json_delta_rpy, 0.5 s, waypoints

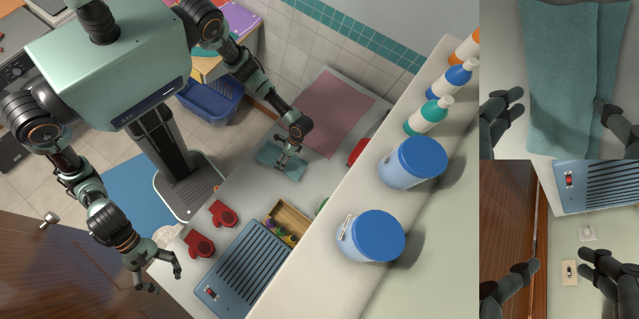R 511 -260 1211, 77 0 -64, 0 100 0, 45, tips 0 -32 145, 12 31 146, -12 30 146. L 402 356 893, 4 -22 -97, -31 92 -22, 84, tips 0 51 146, 12 -51 147, -12 -50 147. Base. Camera 617 -85 2033, -28 24 -93, 65 76 0

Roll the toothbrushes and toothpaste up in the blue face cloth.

{"right": {"position": {"x": 0.0, "y": -0.3, "z": -0.1}, "thumb": {"thumb_x": 0.0, "thumb_y": -0.1, "thumb_z": 0.0}, "index": {"index_x": 0.0, "index_y": 0.3, "index_z": 0.3}, "middle": {"middle_x": 0.0, "middle_y": 1.0, "middle_z": -0.3}}, "left": {"position": {"x": 10.4, "y": -35.4, "z": -0.7}, "rotation": {"roll": 0.1, "pitch": 0.0, "yaw": 0.0}, "thumb": {"thumb_x": 0.0, "thumb_y": 0.2, "thumb_z": 0.0}, "index": {"index_x": 0.0, "index_y": -0.2, "index_z": 0.0}, "middle": {"middle_x": 0.0, "middle_y": -0.5, "middle_z": 0.0}}, "base": {"forward": -0.1, "left": 0.2, "turn_left": 0.0}}
